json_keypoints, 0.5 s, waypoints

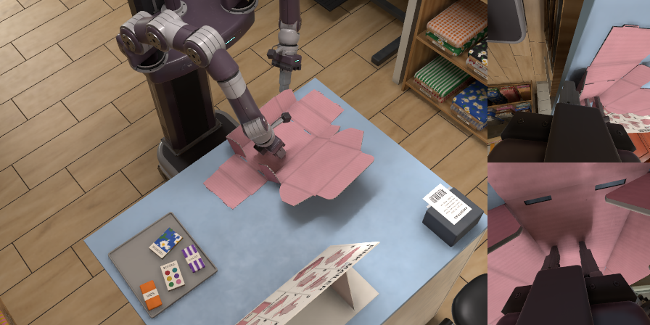R 498 -35 19, -4 37 -93, -100 -9 0, 40. L 337 143 40, 35 -44 -83, 93 8 35, 0. Base. Camera 1338 -719 1584, -46 31 -83, 63 77 -7
{"right": {"points": [502.3, -78.7, 130.5, 527.7, -32.0, 18.9, 468.2, -37.4, 19.1]}, "left": {"points": [295.6, 195.0, 139.5, 346.5, 143.6, 43.2, 327.8, 141.9, 36.3]}, "base": [0.0, 0.0, 0.000]}

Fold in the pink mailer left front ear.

{"right": {"points": [501.5, -79.0, 122.4, 526.2, -32.5, 10.5, 466.4, -37.8, 11.2]}, "left": {"points": [304.6, 191.0, 141.2, 374.9, 141.3, 52.5, 319.0, 136.3, 31.3]}, "base": [0.1, 0.0, 0.000]}
